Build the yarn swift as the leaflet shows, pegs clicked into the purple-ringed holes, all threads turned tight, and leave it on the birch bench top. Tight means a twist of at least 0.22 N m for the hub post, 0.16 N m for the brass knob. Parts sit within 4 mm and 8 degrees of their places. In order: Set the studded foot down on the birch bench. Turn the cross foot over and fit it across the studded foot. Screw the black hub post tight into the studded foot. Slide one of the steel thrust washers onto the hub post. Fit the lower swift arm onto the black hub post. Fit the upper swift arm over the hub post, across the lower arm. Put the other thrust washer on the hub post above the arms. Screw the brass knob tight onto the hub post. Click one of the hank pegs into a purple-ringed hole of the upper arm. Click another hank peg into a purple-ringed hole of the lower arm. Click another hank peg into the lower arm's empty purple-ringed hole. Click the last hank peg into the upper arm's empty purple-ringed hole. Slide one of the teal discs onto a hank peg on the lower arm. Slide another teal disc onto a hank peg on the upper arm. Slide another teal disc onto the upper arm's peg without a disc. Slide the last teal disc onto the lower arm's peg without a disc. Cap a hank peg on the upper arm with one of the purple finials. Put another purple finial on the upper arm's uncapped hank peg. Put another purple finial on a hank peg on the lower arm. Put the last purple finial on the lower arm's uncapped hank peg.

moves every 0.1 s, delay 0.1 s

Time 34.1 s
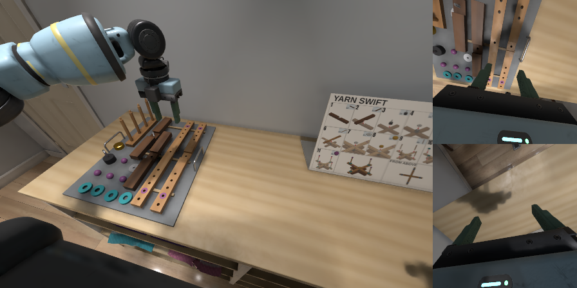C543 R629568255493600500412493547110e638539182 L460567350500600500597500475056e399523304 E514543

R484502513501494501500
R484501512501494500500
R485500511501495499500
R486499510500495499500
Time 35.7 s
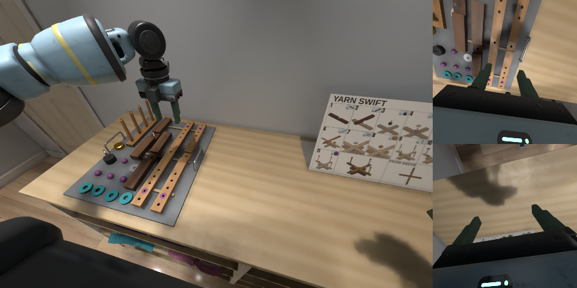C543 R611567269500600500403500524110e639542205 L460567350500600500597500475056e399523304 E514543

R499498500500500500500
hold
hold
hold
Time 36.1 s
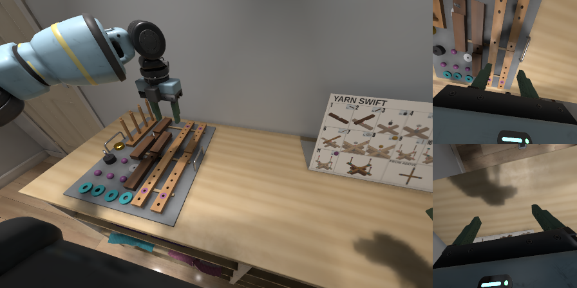C543 R610567269500600500403500524110e639540204 L460567350500600500597500475056e399523304 E514543

hold
L491508507
L481516514
L470526520
L465531524
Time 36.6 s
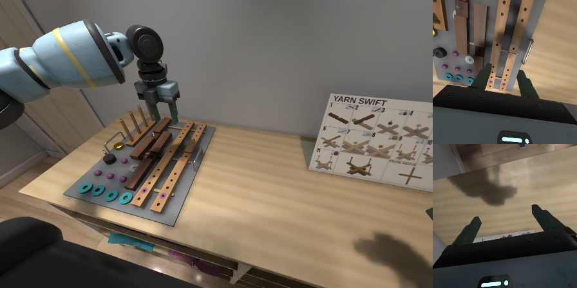C543 R610567269500600500403500524110e639540204 L456570353500600500597500475056e397525304 E514543

L462533527
L462533527500500501500e494514499
L461534527e496513499
L462533526e499513501
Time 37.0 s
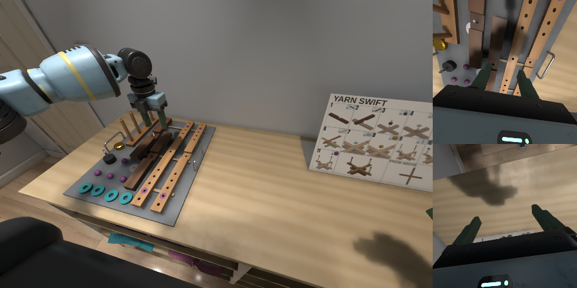C543 R610566269500600500403500524110e639540204 L438586365500600499597500475056e393533303 E514543

L462532526
L465531524
L473523519
L483515513
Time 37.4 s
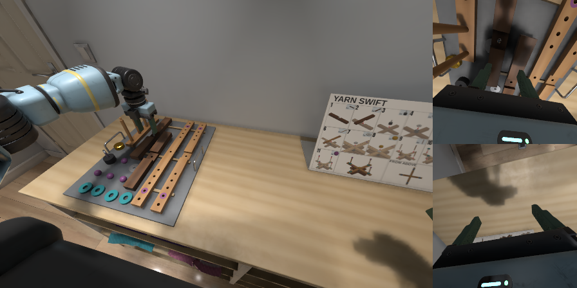C543 R610567269500600500403500524110e639540204 L424598375500600499597500475056e394538304 E514543

R500500500 L492507506
hold
hold
hold
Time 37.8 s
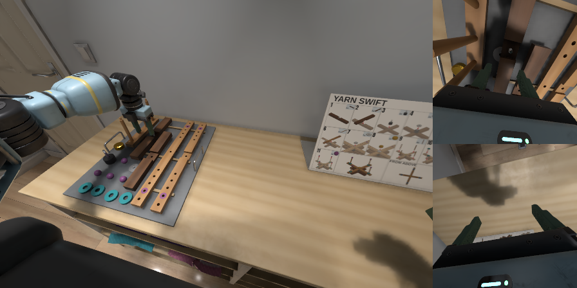C543 R610567269500600500403500524110e639540204 L419602378500600500597500475056e396541305 E514543

hold
L502510500
L504520501
L504524501
L502522500
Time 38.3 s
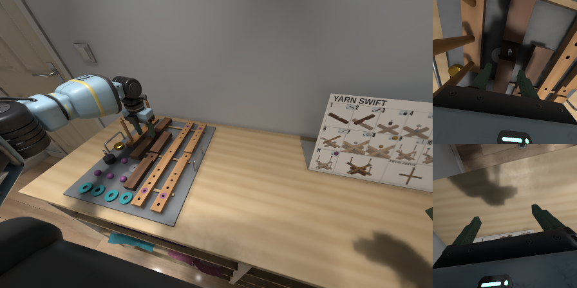C543 R610567269500600500403500524110e639540204 L420606378500600500597500475056e396543306 E514543

L500519500
L500517500
L500510500
L500504500
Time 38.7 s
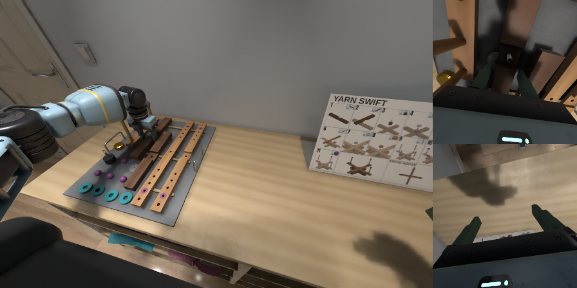C543 R610567269500600500403500524110e639540204 L420615378500600500597500475056e398547306 E514543

Le501496501
L500500500500500500460
L500499500500500500460
L500500500499500500460
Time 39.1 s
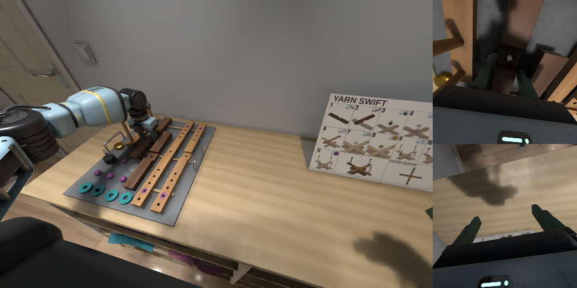C543 R610567269500600500403500524110e639540204 L420616378500600500597500475049e398546306 E514543

L500500500499500500490
L500500500500500500490
L500500499500500500490
hold
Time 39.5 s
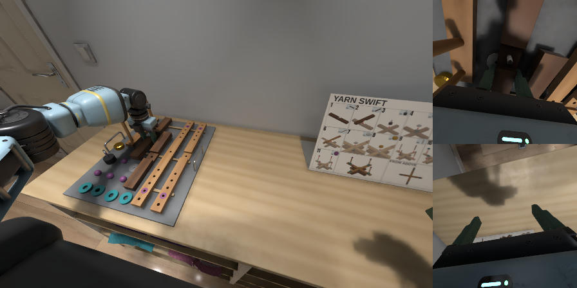C543 R610567269500600500403500524110e639540204 L420616378500600500597500475040e398546306 E514543

L500500500
hold
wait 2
L501485500
L503470498500501500500
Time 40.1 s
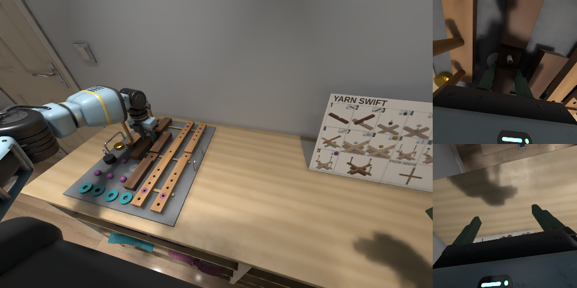C543 R610567269500600500403500524110e639540204 L420614378499600499597500475040e398545306 E514543

L512461493500509500500
L523463487500518500500
L533470482500520500500
L537480480500520500500e499488499
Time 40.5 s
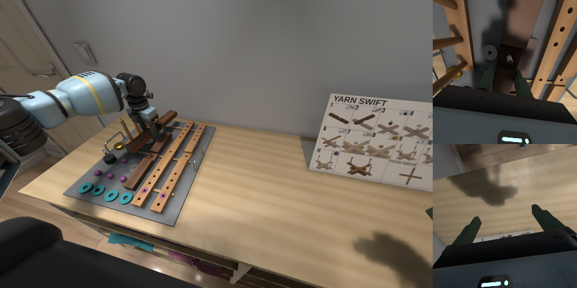C543 R610567269500600500403500524110e639540204 L427600374500600500591500458040e396540305 E514543

L537489480500522500500e501492500
L536494480500524500500e503494501
L537497479500525500500e505496502
L541497478500526499500e508498504
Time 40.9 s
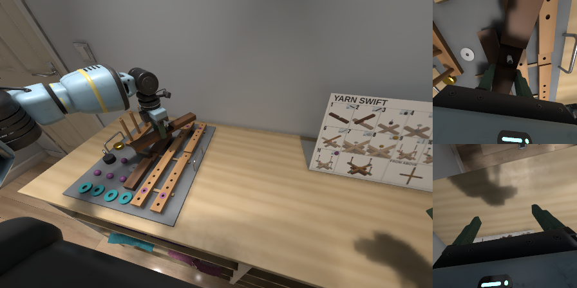C543 R610566269500600500403500524110e639540204 L443596365499600500572501431040e396536305 E514543

L543499476500526499500e510499505
L544499476500526500500e515499507
L546498476500526500500e519497508
L545501475500525500500e520499508
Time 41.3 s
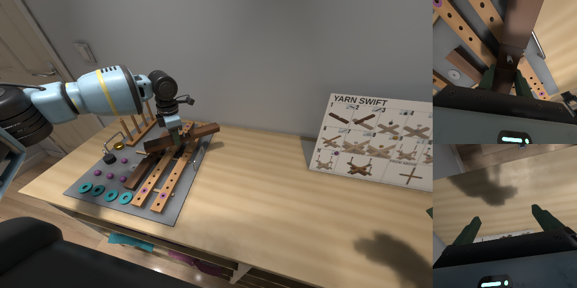C543 R610566269500600500403500524110e639540204 L462595355499600500539501408040e401536307 E514543

L545500475500525499500e521500508
L544499476500526499500e524498508
L545500475500526500500
L546500475500526500500
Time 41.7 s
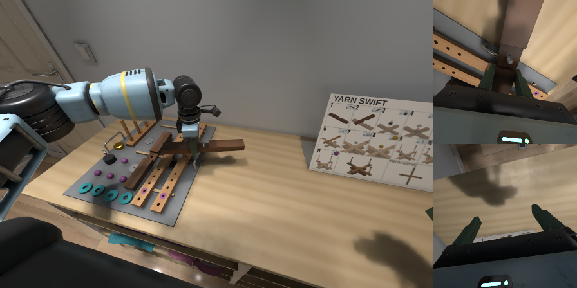C543 R610567269500600500403500524110e639540204 L481595344500600500501500400040e410535311 E514543

L544501475500525500500
L543502476500525499500e530500505
L541506477500526499500e531502504
L538511479500526500500e532505503
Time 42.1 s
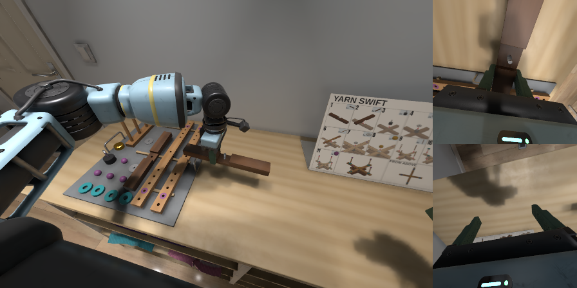C543 R610567269500600500403500524110e639540204 L502597332500600500459500409040e428536314 E514543

L536517481500525500500e531510502
L533522482500525500500e531514501
L530528483500526499500e529516500
L526532486500525499500e524517498
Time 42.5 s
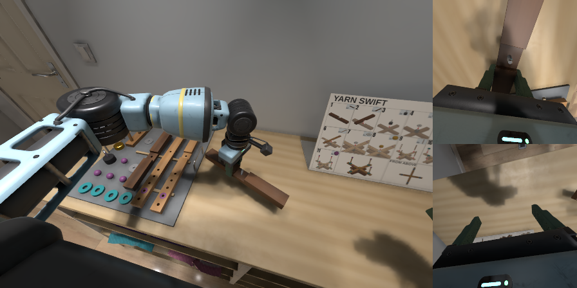C543 R610566269500600500403500524110e639540204 L516606324500600500427500431040e441541314 E514543

L520530489500520500500
L514523493500515500500
L507514496
L502504499500502499500
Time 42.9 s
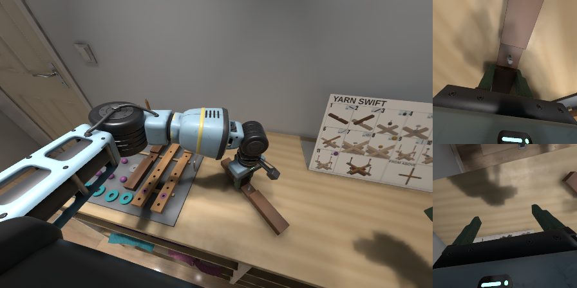C543 R610567269500600500403500524110e639540204 L523617321500600500413500450040e447547313 E514543

hold
hold
L500499500499500500500
hold
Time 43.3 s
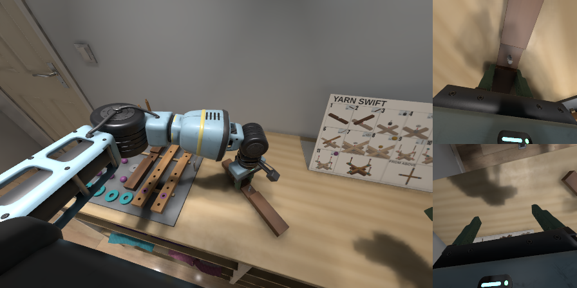C543 R610567269500600500403500524110e639540204 L523617321500600500413500450040e448548313 E514543

hold
hold
L500503500
L500507500
L500509500
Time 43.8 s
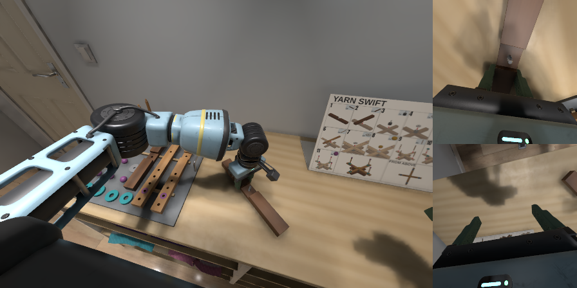C543 R610567269500600500403500524110e639541204 L523618321500600500413500450040e448549313 E514543

L500508500
L500505500
hold
hold
